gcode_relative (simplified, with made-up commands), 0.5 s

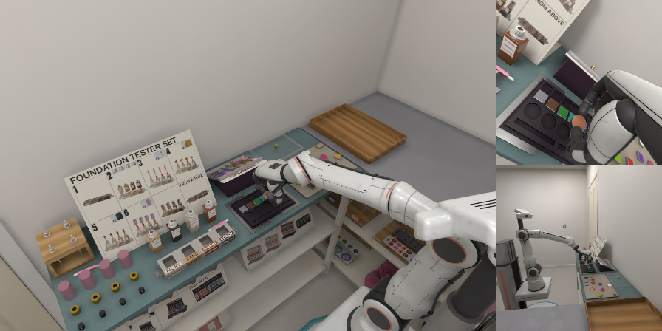R 575 17 53, 8 -10 -99, 100 -1 9, 14, tips 24 41 155, 25 90 156, 9 64 89, -15 61 80, -31 60 72. Base. Camera -45 585 930, 60 -46 -66, -61 -79 0

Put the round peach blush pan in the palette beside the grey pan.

G91 G1 X-5.4 Y76.6 Z-25.3 A-0.9 B-0.9 C0.1 S0.0
